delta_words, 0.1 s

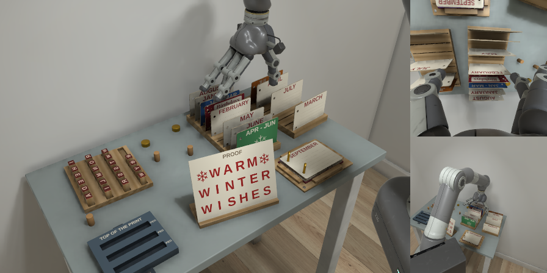R 108 534 939, -5 100 -5, -85 -7 -53, 147, tips 0 -86 176, 30 123 158, 0 83 178, -30 125 157. Base. Camera 692, -1 60 80, 100 2 0

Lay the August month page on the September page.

R left 41 away 35 tipleft 1 close 1t500500500i500502499m500500500r500499500 B500500500
